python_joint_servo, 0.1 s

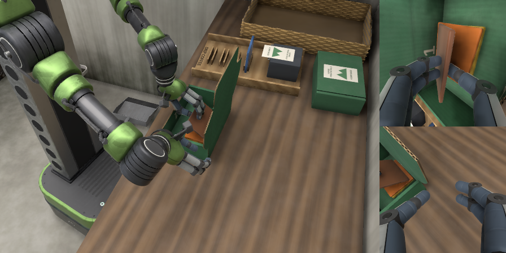R joints 8 34 39 50 -101 2, 654 -128 967, 37 61 -70, 86 -51 1, 39, tips 0 -29 145, 12 28 147, -12 28 146. L joints -28 3 79 -4 -78 39, 535 60 891, 70 14 -70, -69 -13 -71, 3, tips 0 11 144, 12 -9 145, -12 -10 145. Torso joints 813. Base. Camera 933 -601 1687, -36 56 -74, 84 54 0
right.servo_j([0.144, 0.587, 0.680, 0.871, -1.768, 0.029])
right.gripper.move(0.039)
right.move_thumb(0.000, -0.029, 0.145)
right.move_index(0.012, 0.028, 0.147)
right.move_middle(-0.012, 0.028, 0.146)
left.servo_j([-0.485, 0.050, 1.386, -0.067, -1.363, 0.683])
left.gripper.move(0.003)
left.move_thumb(0.000, 0.011, 0.144)
left.move_index(0.012, -0.009, 0.145)
left.move_middle(-0.012, -0.010, 0.145)
torso.move(0.813)
base.move(0.000, 0.000, 0.000)

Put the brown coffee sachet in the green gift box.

right.servo_j([0.144, 0.588, 0.678, 0.871, -1.767, 0.028])
right.gripper.move(0.040)
left.servo_j([-0.481, 0.058, 1.358, -0.059, -1.348, 0.678])
left.gripper.move(0.000)
left.move_thumb(0.000, 0.005, 0.142)
left.move_index(0.012, -0.005, 0.144)
left.move_middle(-0.012, -0.006, 0.144)
